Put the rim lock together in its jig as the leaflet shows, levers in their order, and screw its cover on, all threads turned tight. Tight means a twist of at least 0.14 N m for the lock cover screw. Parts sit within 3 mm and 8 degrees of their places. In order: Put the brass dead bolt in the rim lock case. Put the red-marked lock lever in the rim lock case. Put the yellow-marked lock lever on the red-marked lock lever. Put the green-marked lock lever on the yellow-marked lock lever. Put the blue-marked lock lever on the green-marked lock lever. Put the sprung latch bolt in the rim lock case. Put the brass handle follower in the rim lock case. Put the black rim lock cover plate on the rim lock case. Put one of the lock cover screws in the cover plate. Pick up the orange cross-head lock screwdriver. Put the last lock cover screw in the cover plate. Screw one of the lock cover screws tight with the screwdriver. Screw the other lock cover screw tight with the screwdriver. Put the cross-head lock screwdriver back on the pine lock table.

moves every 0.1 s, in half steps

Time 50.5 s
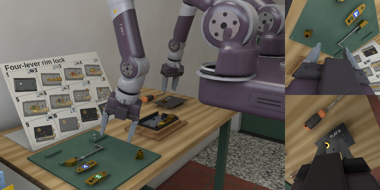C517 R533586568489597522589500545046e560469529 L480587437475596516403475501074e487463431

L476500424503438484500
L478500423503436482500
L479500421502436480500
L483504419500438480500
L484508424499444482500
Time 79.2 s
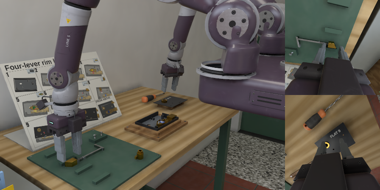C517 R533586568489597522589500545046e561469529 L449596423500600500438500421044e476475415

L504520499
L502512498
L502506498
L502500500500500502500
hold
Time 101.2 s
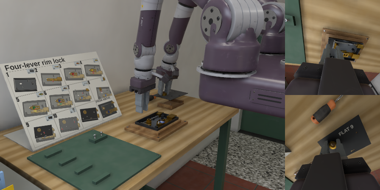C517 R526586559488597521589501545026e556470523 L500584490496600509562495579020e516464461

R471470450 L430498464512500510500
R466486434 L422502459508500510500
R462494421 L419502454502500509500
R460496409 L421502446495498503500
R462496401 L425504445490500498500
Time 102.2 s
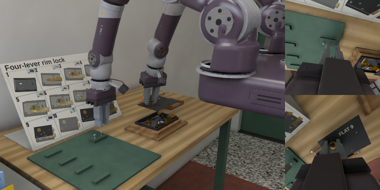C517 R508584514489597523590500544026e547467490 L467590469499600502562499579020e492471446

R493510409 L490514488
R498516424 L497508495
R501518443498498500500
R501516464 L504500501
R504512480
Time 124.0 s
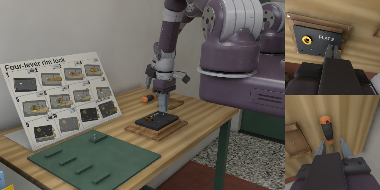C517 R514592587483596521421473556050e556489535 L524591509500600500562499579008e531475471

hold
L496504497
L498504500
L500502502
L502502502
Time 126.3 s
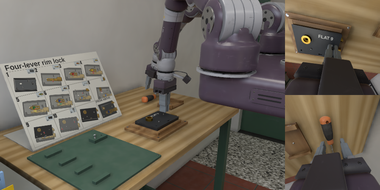C517 R514592587483596521421473556050e556489535 L525591509500600500562500579008e532475471

hold
L498502489
L496504491
hold
L495504493
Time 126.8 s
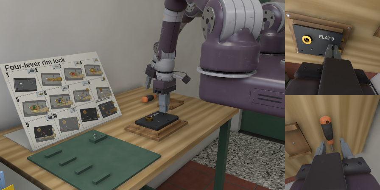C517 R514592587483596521421473556050e556489535 L524591508501600500562499579008e531475471

L495502495
L494502497
L494504497
L496504499
hold
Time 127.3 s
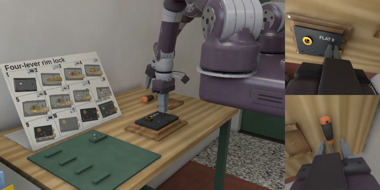C517 R514592587483596521421473556050e556489535 L523591508501600500562499579008e531475471

L500502500
L502502500
L502502502
L501502504
L503502505
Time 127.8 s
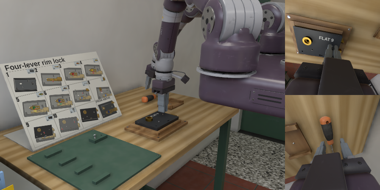C517 R514592587483596521421473556050e556489535 L524591509500600500562500579008e531476471

L504502503
L504502501
L506502501
hold
L504502499
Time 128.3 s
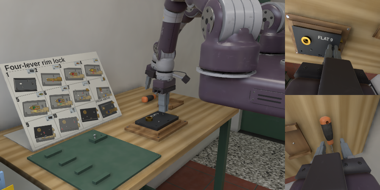C517 R514592587483596521421473556050e556489535 L524591510500600500562500579008e532476472

L503502496
L501500496
hold
L500502498
hold
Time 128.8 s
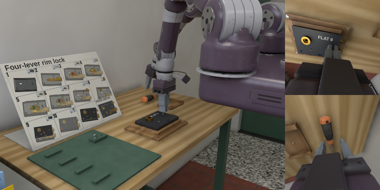C517 R514592587483596521421473556050e556489535 L524591509500600500562500579008e532476472

L503504496
hold
L505502495
hold
L503502494
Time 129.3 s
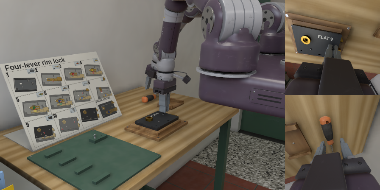C517 R514592587483596521421474556050e556489535 L525591509500600500562500579008e532476472

hold
L501502496
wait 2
L501504496
hold
L499502494
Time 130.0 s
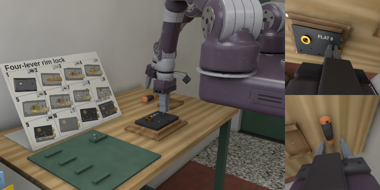C517 R514592587483596521421473556050e556489535 L525591509500600500562500579008e532476472

L497502493
L498504491
L495502493
L495502495
L501504496
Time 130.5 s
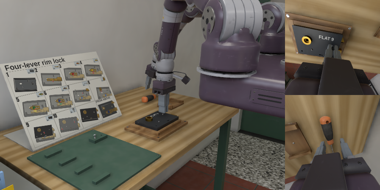C517 R514592587483596521421473556050e556489535 L524592508500600500562500579008e531476471

hold
L503500496
L503500496
L501502496
hold
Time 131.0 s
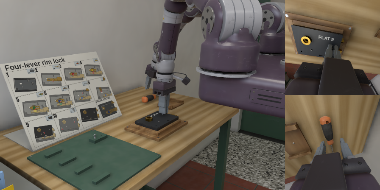C517 R514592587483596521421473556050e556489535 L524593508500600500562500579008e532476472

L500502498
L500502498
L500502498
L501502496502500502500
L501502496
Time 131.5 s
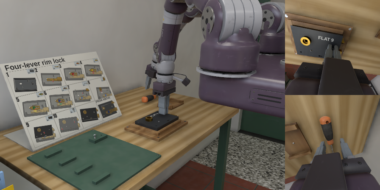C517 R514592587483596521421473556050e556489535 L524593509499600501562500579008e532477472

L501504496500500500500
hold
L500506498
hold
L501504496
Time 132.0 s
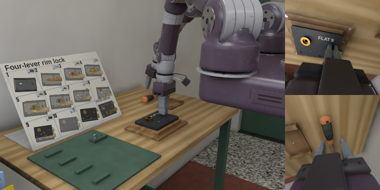C517 R514592587483596521421473556050e556489535 L524593509499600500562500579008e532477472

L501502496
hold
L500498498
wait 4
L500498498500500500510
L500498498500500500509
hold
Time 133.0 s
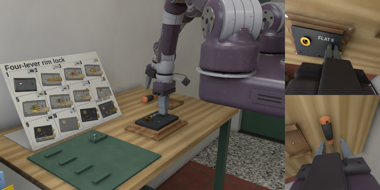C517 R514592587483596521421473556050e556489535 L524593509500600500562500579008e532477472

L500498498502500500500
hold
hold
hold
L501488496
L501472496
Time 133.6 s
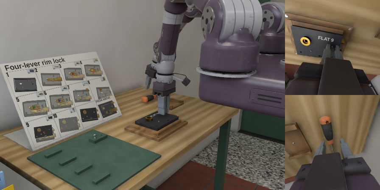C517 R514592587483596521421473556050e556489535 L524593509499600500562500579017e532476472

L494458497
L487450493502500500503
L474454489508500502500
L461464482511500504500
L444480475513500505500
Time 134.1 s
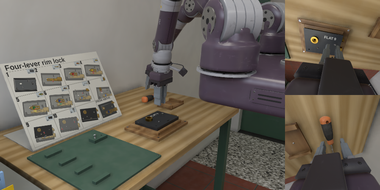C517 R514592587483596521421473556050e556489535 L519582507498600506562497579020e529466467

L429494468515500507500
L418504460515500509500
L413506453514500511500
L413506445510500510500
L414504441506500509500
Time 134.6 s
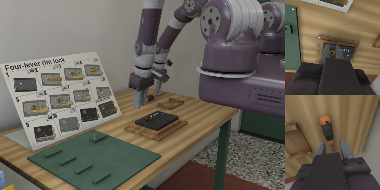C517 R514592587483596521421474556050e556489535 L499582498492598518562491578020e516463459

L414504437500498508500
L417506431495498503500
L419506425490500500500
L421506422487500495500
L430510421483500491500
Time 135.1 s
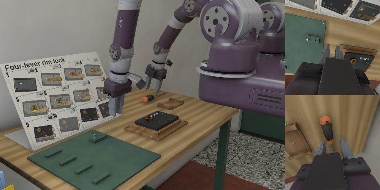C517 R514592587483596521421473556050e556489535 L475584479489599513562496578020e501464449

L437516423484500489500
L448520433486498489500
L462524444488498490500
L475524459491500492500
L485520473495500495500
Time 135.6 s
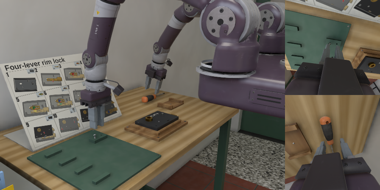C517 R514592587483596521421473556050e556489535 L463590463499600502562499579020e489471441

L492514486
L497508495498500500500
L500502498
hold
hold
hold
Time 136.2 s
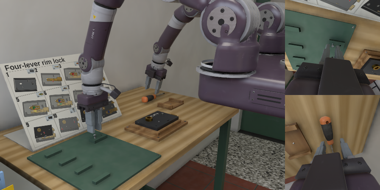C517 R514592587483596521421473556050e556489535 L461592462500600500562499579020e488474441

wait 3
L502498498
hold
L502500500
hold
L502498498
hold
hold
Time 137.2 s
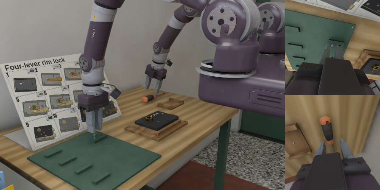C517 R514592587483596521421473556050e556489535 L462592462500600500562499579020e488474441

hold
hold
R506510501500500500490 L500510498
R507522503 L500520498500500502500
R507530503 L500516498
R506530501
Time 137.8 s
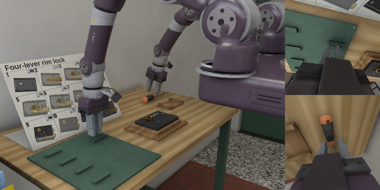C517 R515596588483596521421474556040e556493536 L461595462500600500562500579020e487476442

R504522499500500502500 L502504498
R503514496 L502508498
R502506498 L500508498
R500502498 L500504498
R500500498
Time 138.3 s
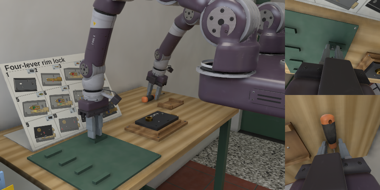C517 R515600588482596521422473556040e556496536 L461597462500600500562500579020e487478442

hold
hold
R502496498500500500460 L500498498500500500480
hold
hold
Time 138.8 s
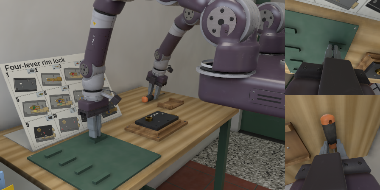C517 R516600588482596521422473556028e556496536 L461597462500600500562500579008e487478442

hold
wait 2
R501490496 L502484498
R501480496 L502466498
R502464498 L508452502
R504454503504500501500 L515448507
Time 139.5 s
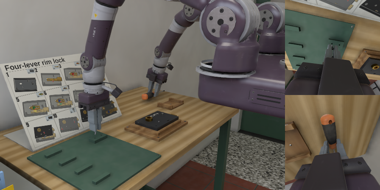C517 R515597588482596521422473556028e556493536 L462591462499600500562500579008e489472441

R510458522516508511500 L528454514
R519466540528518522500 L541466522
R525458550535522531500 L555480531
R527444550538522536500 L570492536
R530428536535520539500 L585498537
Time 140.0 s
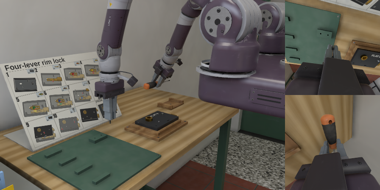C517 R521583599466580550442441555028e561481537 L476584470499600500562501579008e497465446

R528418512527514542500 L595498537
R507426463505500546500 L599498533
R489442420483488548500 L603500528
R480458394469480543500 L599504523
R479466384462476538500 L594508518
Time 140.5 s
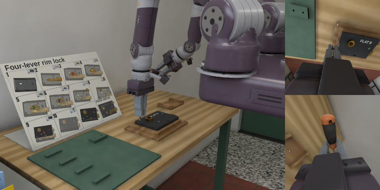C517 R521568583435564542466427559028e570468537 L502584478499600500562501579008e513462456

R484472381459474531500 L579514513
R488474382458474527500 L564518508
R496476381457474524500 L542518504502500498500
R503478380455474522500 L527514499
R507482381456472518500 L513510498
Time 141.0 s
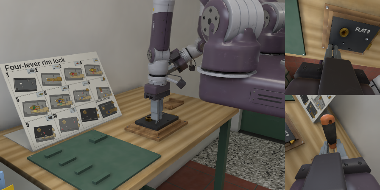C517 R519562552417555502466446577028e575463536 L515589480500600500562500579008e522464461

R512484382456472516500
R521486382456472516500 L500502498
R527488383456472516500
R532490386455470514500
R538492389455470512500
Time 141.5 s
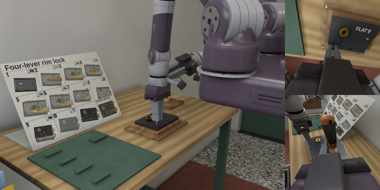C517 R525559525415538465453471583028e577468540 L515589480500600501562500579008e522465461

R542494398459470511500
R544496409461472511500
R539498426468476510500
R533498443474480507500
R524500462483486505500
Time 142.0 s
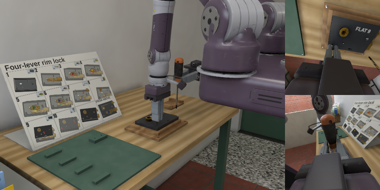C517 R536557502424513436435495576028e578481545 L515589480500600501562500579008e522465461

R515500476491490502500
R507500487
hold
R501500496500500500500
hold
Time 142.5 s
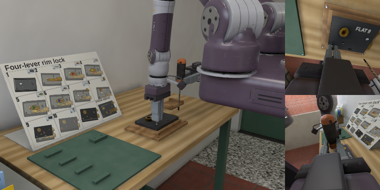C517 R537558500426511433433496574028e578483545 L515589480500600501562500579008e522465461

R500498498
hold
L499498496
R500500498
hold
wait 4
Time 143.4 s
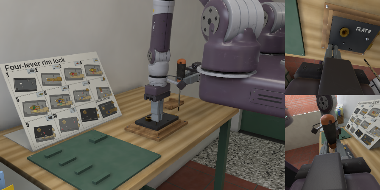C517 R537558501426511433433496574028e578483545 L515589480500600501562500579008e522465461

hold
L500500498
L498502500
L498502500
hold
L500502498
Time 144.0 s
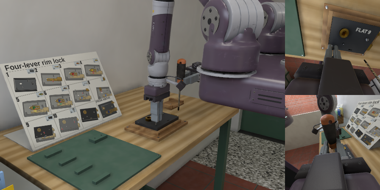C517 R537558501426511433433496574028e578483545 L515590480500600501562500579008e522466462

L501504496
L501504496
L501504496
L500504498
L500498498
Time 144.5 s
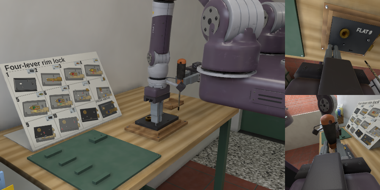C517 R537558501426511433433496574028e578483545 L515591480500600501562500579008e522467462

hold
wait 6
L500500498
hold
hold
L502500498
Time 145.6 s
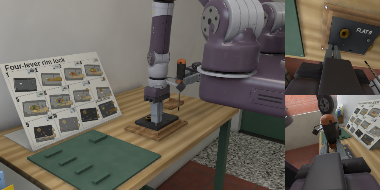C517 R537558501426511433433496574028e578483545 L515591480500600501562500579008e522467462

L503500496
hold
hold
L499500496
hold
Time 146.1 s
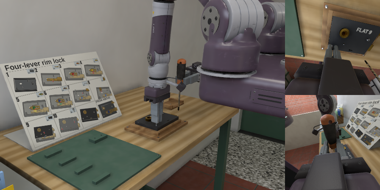C517 R537558501426511434433496574028e578484545 L515591480500600501562500579008e522467462

L498500498
hold
hold
hold
hold
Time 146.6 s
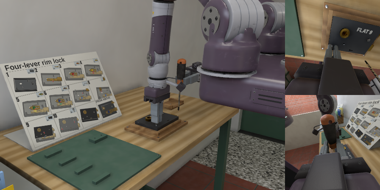C517 R537558501426511434433496574028e578483545 L515591480500600500562500579008e521467462

L500500498
L500502498
L500504498
L500504498
L500504498
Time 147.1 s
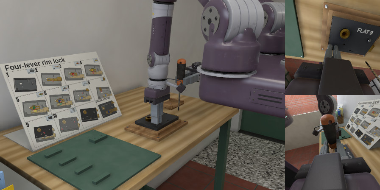C517 R537558501426511433433496574028e578483545 L515592480500600501562500579008e521468462

L500506498
L500508498
L500510498
L500508498
hold
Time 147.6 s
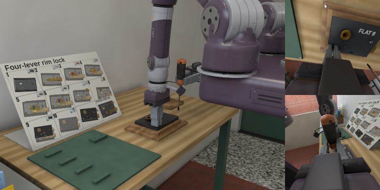C517 R537558501426511434433496574028e578483545 L515595480500600501562500579008e521470463

hold
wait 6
L500498498500500500510
L500498498500500500509
hold
hold
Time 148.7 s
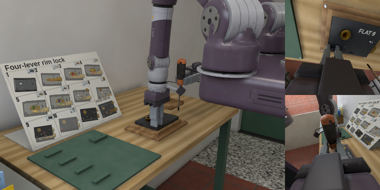C517 R537558501426511433433496574028e578483545 L515595480500600500562500579017e521470463

L499492496
L499478496
L501468496500492500500
L500472498500474500500
L500470498500450500540
